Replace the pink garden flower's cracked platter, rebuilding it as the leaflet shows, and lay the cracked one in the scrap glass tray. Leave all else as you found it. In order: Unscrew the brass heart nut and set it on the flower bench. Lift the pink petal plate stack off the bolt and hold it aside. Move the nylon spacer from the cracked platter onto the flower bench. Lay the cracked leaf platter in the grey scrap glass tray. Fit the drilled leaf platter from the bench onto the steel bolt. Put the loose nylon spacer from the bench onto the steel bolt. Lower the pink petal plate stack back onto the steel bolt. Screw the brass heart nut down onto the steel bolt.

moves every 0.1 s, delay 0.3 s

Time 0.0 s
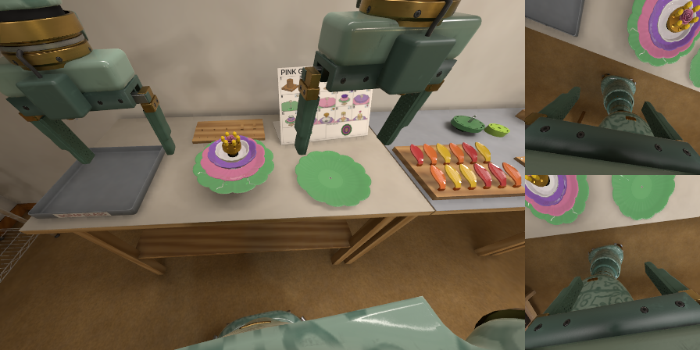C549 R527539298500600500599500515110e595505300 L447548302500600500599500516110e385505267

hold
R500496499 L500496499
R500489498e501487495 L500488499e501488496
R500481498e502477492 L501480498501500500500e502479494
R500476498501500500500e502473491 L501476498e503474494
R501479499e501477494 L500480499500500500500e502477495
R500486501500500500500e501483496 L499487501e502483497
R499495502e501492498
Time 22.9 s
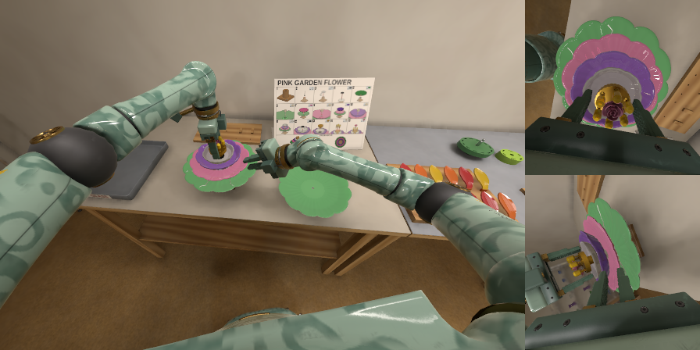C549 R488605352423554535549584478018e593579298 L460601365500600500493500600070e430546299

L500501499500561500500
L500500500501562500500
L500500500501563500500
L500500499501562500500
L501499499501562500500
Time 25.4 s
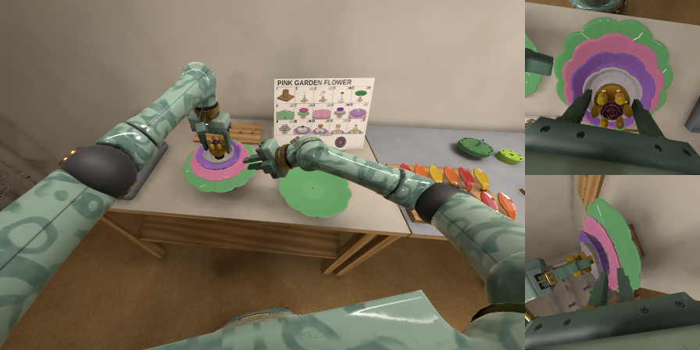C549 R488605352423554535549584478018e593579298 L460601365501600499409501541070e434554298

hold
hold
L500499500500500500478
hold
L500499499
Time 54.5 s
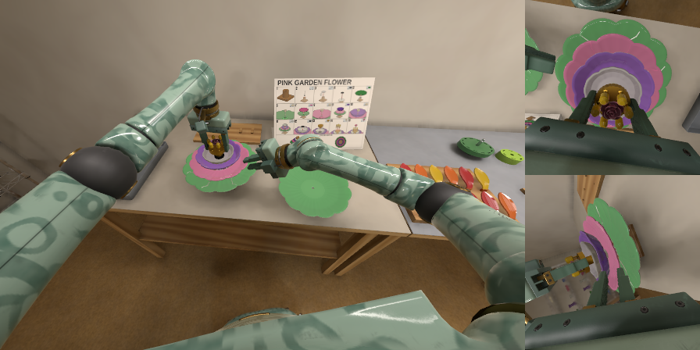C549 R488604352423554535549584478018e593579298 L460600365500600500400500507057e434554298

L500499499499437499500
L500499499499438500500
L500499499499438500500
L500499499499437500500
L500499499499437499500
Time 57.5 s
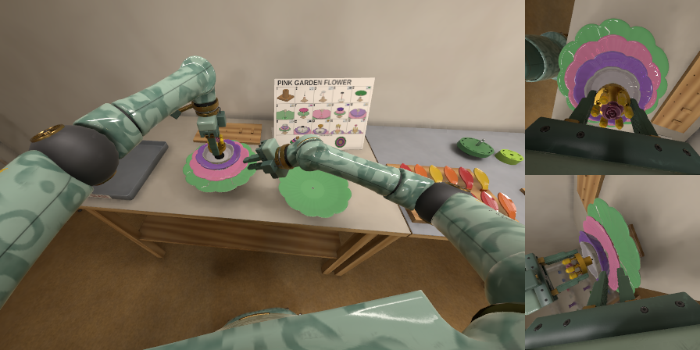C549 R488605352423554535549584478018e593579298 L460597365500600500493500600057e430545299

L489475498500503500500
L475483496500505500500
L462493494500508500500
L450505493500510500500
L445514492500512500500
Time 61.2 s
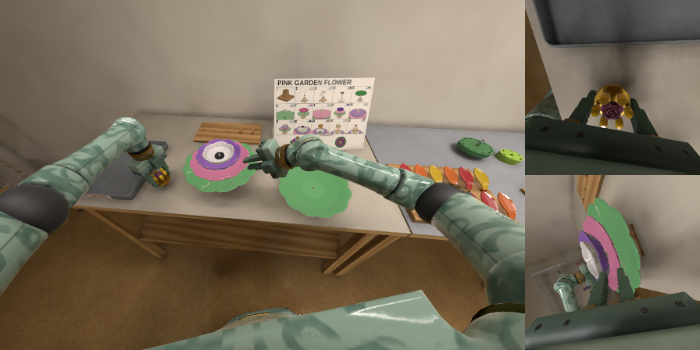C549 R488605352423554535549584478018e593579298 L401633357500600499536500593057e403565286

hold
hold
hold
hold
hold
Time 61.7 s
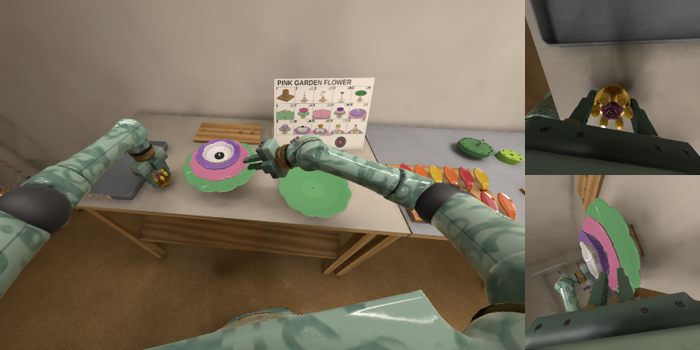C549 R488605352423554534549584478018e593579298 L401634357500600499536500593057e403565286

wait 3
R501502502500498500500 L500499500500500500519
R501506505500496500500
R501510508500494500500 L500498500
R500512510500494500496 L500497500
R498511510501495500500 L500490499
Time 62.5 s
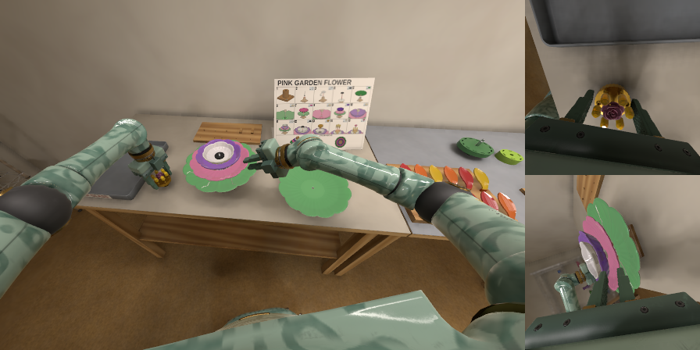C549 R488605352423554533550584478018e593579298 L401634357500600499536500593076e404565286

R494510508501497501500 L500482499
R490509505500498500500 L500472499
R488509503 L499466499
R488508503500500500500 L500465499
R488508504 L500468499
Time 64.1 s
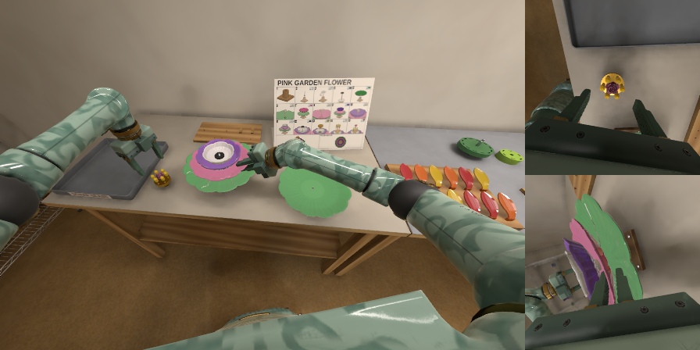C549 R480616359420554526551584483004e581581302 L401612357501600500535500594076e397557285

R501500500
hold
hold
R501498500500501501500
R500495500
R500490500501500502500
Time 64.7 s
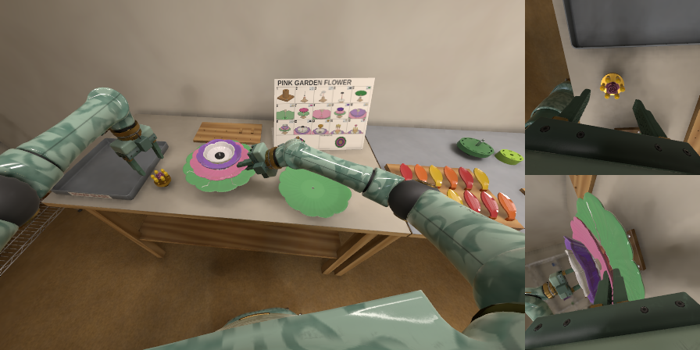C549 R480616359420553526551585484004e582581302 L401612357501600500535500594076e397557285

R500484500
R500479500
R500477500
R501478499
R501479499
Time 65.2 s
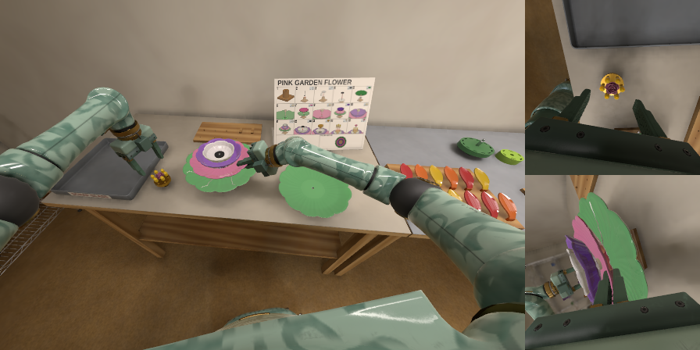C549 R480611359420554526551584484004e582579303 L401612357501600500535500594076e397557285

R500480499
R500481499
R500478499
R500475500
R498469502500502503500
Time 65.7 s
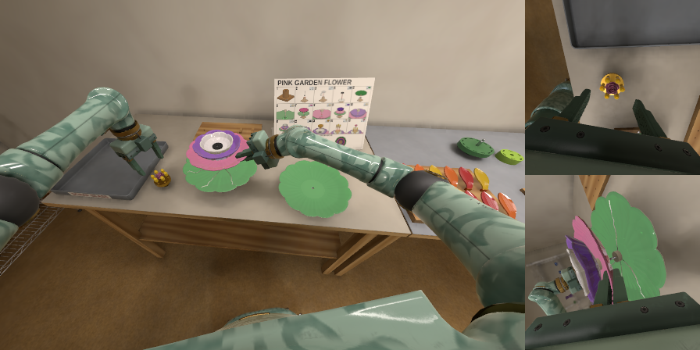C549 R480604359420554526551584483004e584576304 L401612357501600500535500594076e397557285

R496463506500504503500
R493461510501506503500
R492461513502507503500
R491460515502508503500
R491459516501508503500
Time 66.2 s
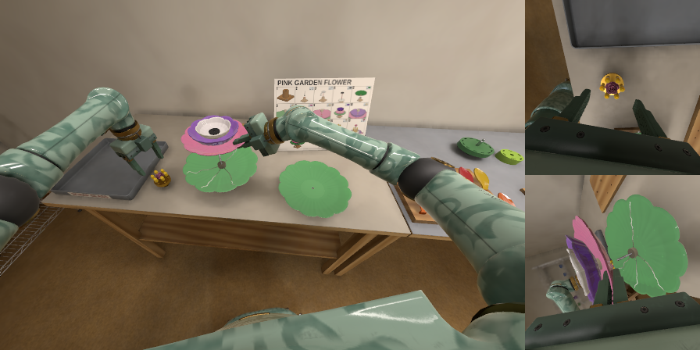C549 R479590361421554530550584480004e583570307 L401612357500600500535500594076e397557285

R491460516501508503500
R491461516501508503500 L501498499500500500476
R491460515502508503500 L507497499500498497500
R492460516502508502500 L516494500499496493500
R492460516502508502500 L531490502499492487500
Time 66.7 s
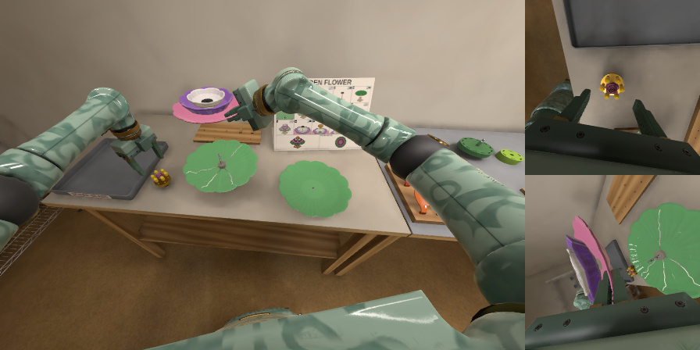C549 R475571371427554542546584473004e576561313 L401612357500600500535500594074e397557285

R491461515501508502500 L545485505498488482500
R492463514502508503500 L556481506498486477500
R493466513502507503500e485479503 L561479506498485475500
R496475509502505502500 L563478506497484474500
R497482505502503502500 L563477507497484473500
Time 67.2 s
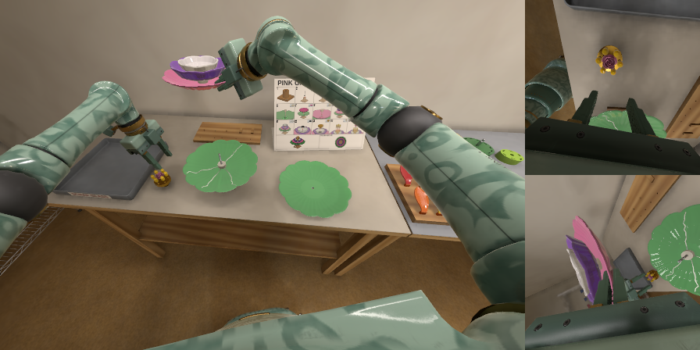C549 R470550381435554554541584465004e564546318 L419607359526597499519496598052e401556287

R499491502 L558479507497485475500
L551481507498486478500
L537485505499489483500
L523490502499493489500
L511495500
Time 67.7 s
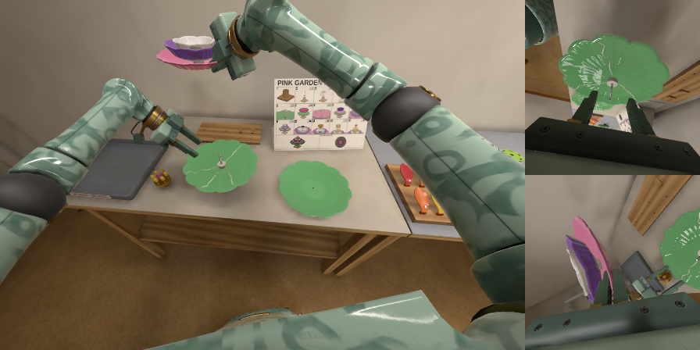C549 R468543384438553557539585463004e560540318 L447598363560579507492498600052e404559288

R500497498503501502500
L501499499501500499500
hold
hold
R501496499
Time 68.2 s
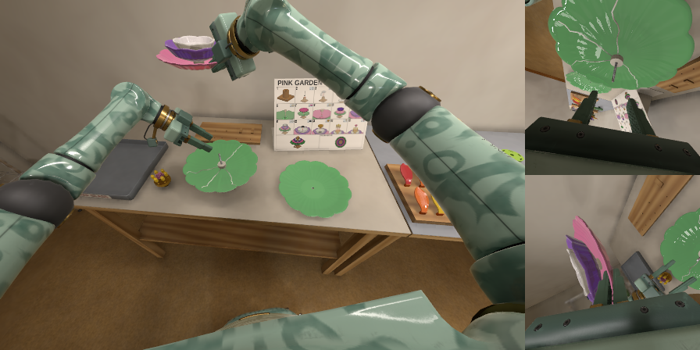C549 R468543384438553559538585464004e560541318 L456594365570571512483501599052e405563287

hold
R501496499 L500499498
R501495499
hold
R501496498502500503500 L501499498
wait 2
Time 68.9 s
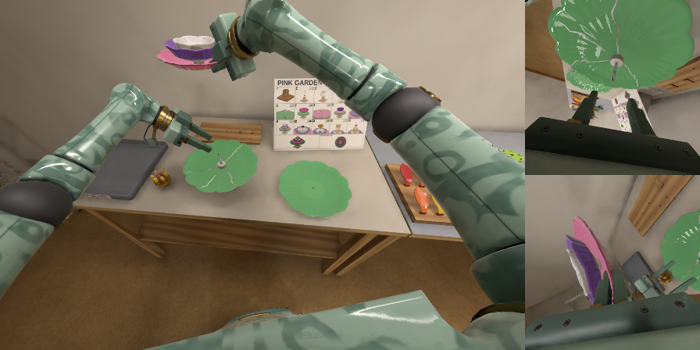C549 R468543384438553558538585464004e560541319 L455595364570570512483500599052e405563287

hold
R500496499
hold
hold
hold
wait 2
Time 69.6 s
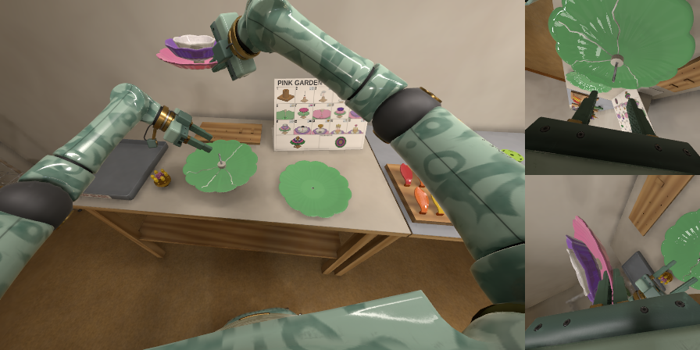C549 R468543384438552558538585464004e560541318 L456595364570570512483500599052e404563287

hold
R500497498
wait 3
L502503499
L504508499
L508517500
L511524500500501501500
L512529500
L511531500
L507531500
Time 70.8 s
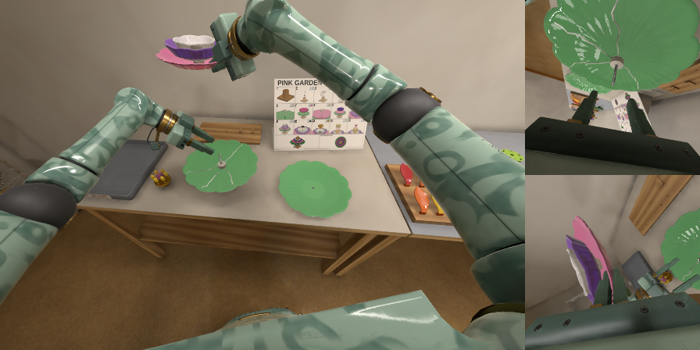C549 R468543384438552558538585464004e560541319 L457598364570570512483500599052e406565287

L505527500
L502520500
L501513499
L500506499
hold
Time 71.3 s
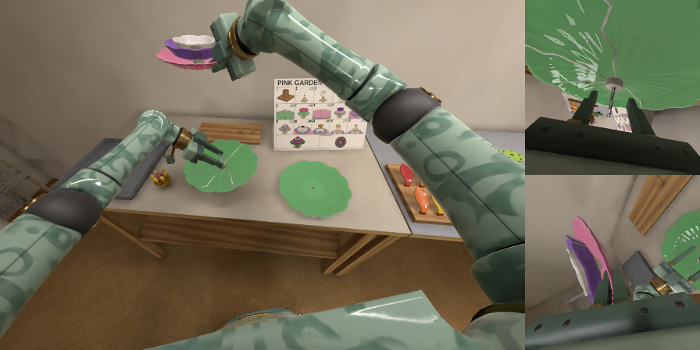C549 R468543384438552558538585464004e560541318 L462615365570571511484500599052e413571288

hold
hold
hold
L500499498500500500467
hold
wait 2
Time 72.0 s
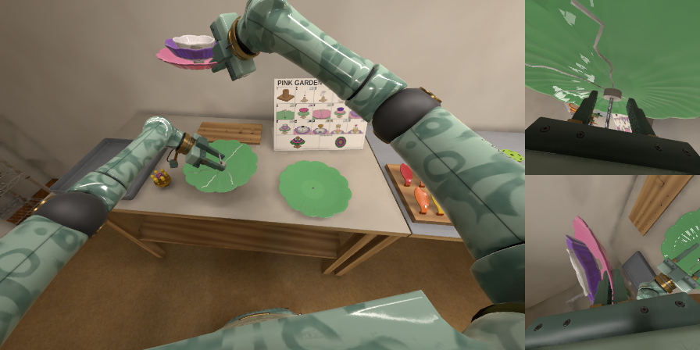C549 R468543384438552558538585464004e560541318 L462618365570571511484500599052e414572287

hold
L500496500
L500492500
L500486500
L500480499
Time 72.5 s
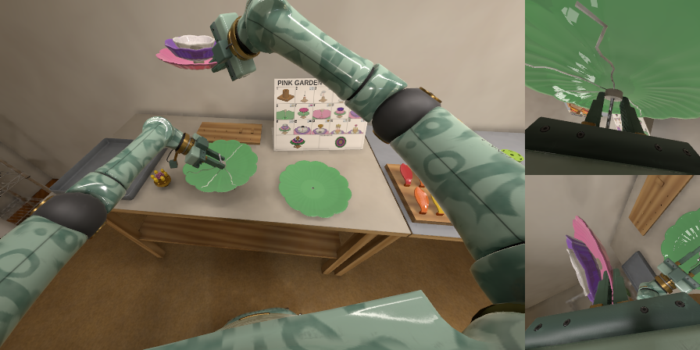C549 R468543384438552558538585464004e560541319 L462618365570571511484500599028e414572287

L500476499
L500474499
L501475499
L499478498
L493483494500497500500
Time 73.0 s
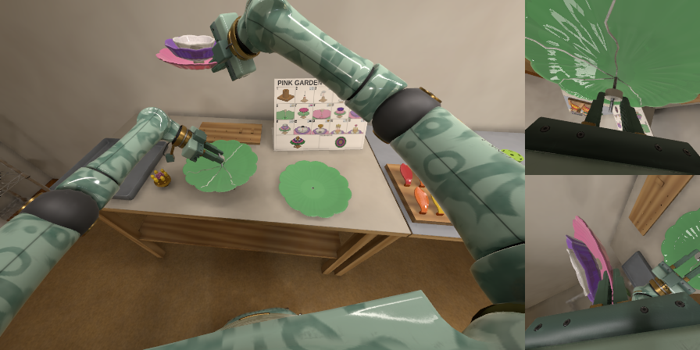C549 R468543384438552558538585464004e560541318 L462610365569571511484500599028e412570288

L485488489500494500500
L473494480500490500500
L463499474500487499500
L457508470500485499500
L456516469499484499500
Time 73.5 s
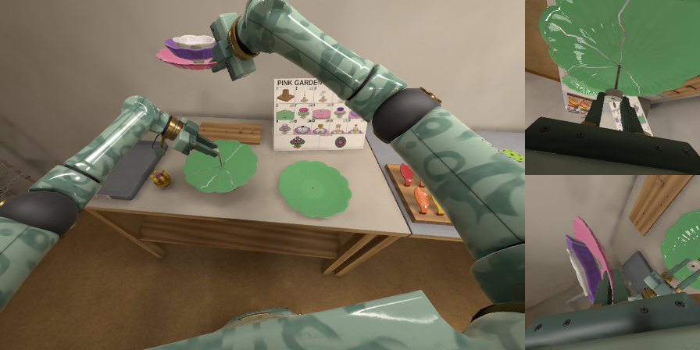C549 R468543384438552558538585464004e560541318 L458601362568571516478500598028e405568285

L458525471499485500500
L460532473500486500500
L463537475500487500500
L466540477500488500500
L473540482500490500500
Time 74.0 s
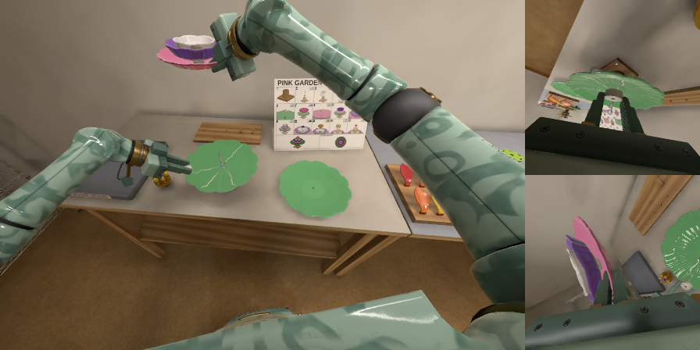C549 R468543384438552558538585464004e560541319 L436609348562571533452500588028e383574263

L480537486500492500500
L489530492500495500500
L495524496
L499516499
L500509499
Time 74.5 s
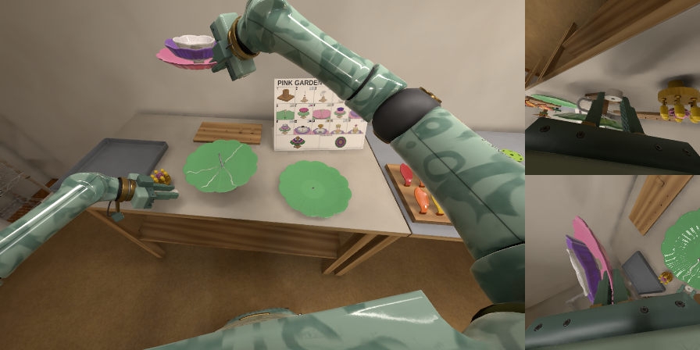C549 R468543384438552558538585464004e560541319 L421630338555571544437500578028e376580244

L501503499
hold
hold
hold
L500500499
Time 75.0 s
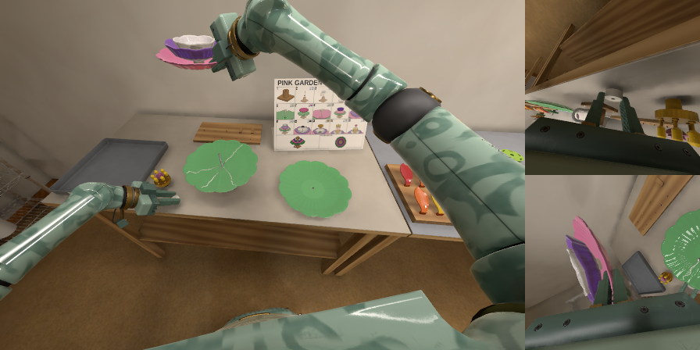C549 R468543384438552558538585464004e560541319 L421635338555571544437500578028e378582244

L500501499
L500502499
L501503499
L501504499
L500505499
L500505499
R501498498 L500499499
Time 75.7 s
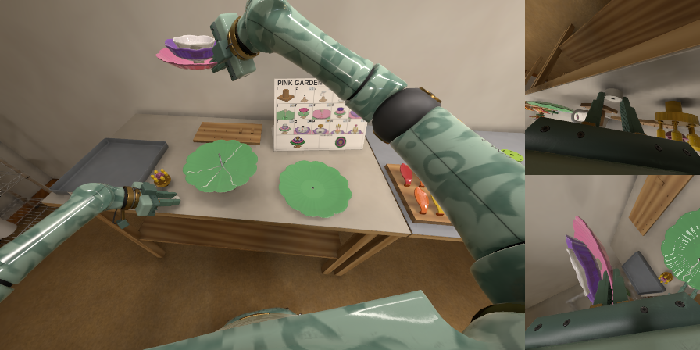C549 R468543384438552558538585464004e560541319 L421636338555571544437500578028e378582244

R500498499
hold
hold
hold
hold
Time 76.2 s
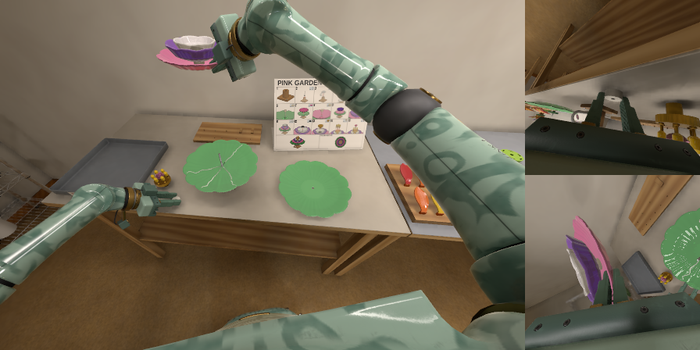C549 R468544384438552558538585464004e561541318 L421637338555571544437500578028e379582244

L500499499500500500522
hold
hold
hold
L500498499
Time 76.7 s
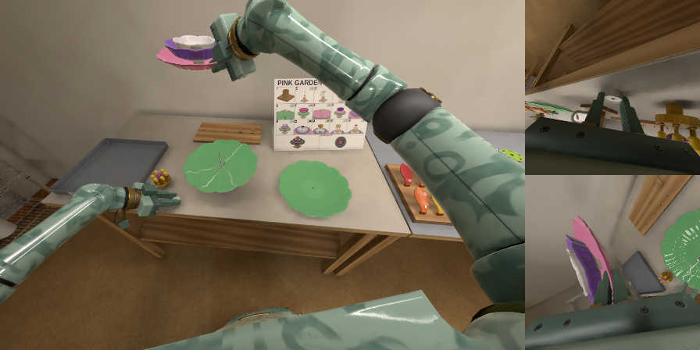C549 R468543384438552558538585464004e560541318 L421637338555571544437500578039e378582244

L500497499
L500492499
L501485499501500501500
L502478498504503501474
L503473498508507502500
L504472498514512504500
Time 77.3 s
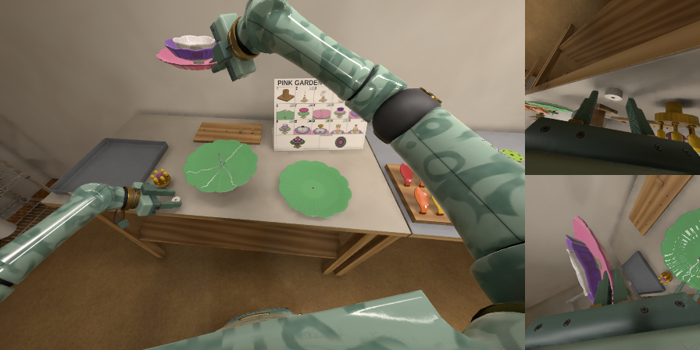C549 R468543384438552558538585464004e560541318 L421636338555571544437500578050e378582244

L506473498520516506500
L507475498524519507500
L508476498526519508500
L508476498527518509500
L507475497527517510500
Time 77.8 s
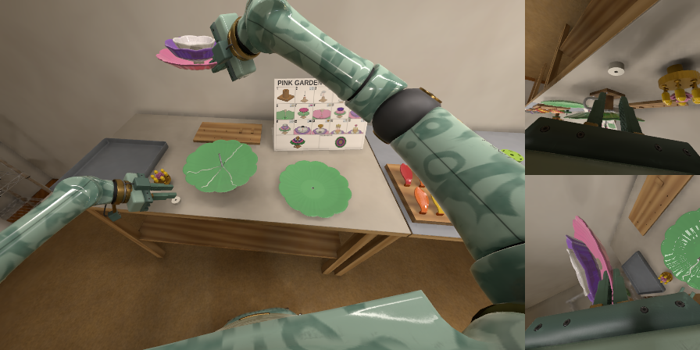C549 R468543384438552558538585464004e560541318 L422623338558566548450482585024e375579241

L507475497528516511500
L507476497529515511500
L507476498529514512500
L507475498529512513500
L507476498528510514500
